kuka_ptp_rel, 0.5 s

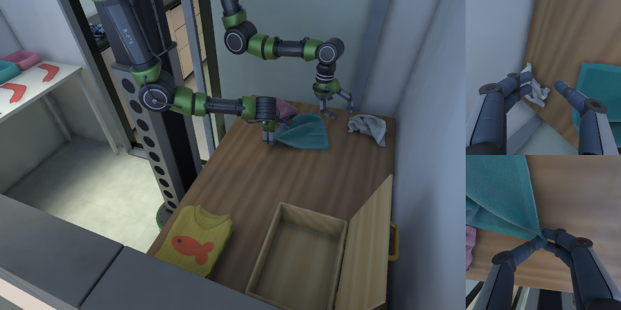R joints -31 0 79 48 -67 96, 376 64 49, -2 12 -99, 19 -98 -12, 0, tips 0 -6 142, 12 6 144, -12 5 144. L joints -3 10 88 8 -99 20, 603 190 162, 58 7 -81, -76 -29 -58, 34, tips 0 26 146, 12 -25 147, -12 -25 147. Torso joints 795. Base. Camera 712 -747 813, -39 61 -69, 87 48 -7

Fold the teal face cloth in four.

R: PTP_REL {A1 2.16, A2 -2.77, A3 3.60, A4 -2.36, A5 -6.69, A6 -4.63}
L: PTP_REL {A1 -2.34, A2 -1.24, A3 0.87, A4 -7.21, A5 -4.20, A6 -14.79}
L: GRIP(32.8)
L: SET_thumb({thumb_x 0.0, thumb_y -1.3, thumb_z 0.0})
L: SET_middle({middle_x 0.0, middle_y 1.6, middle_z -0.1})
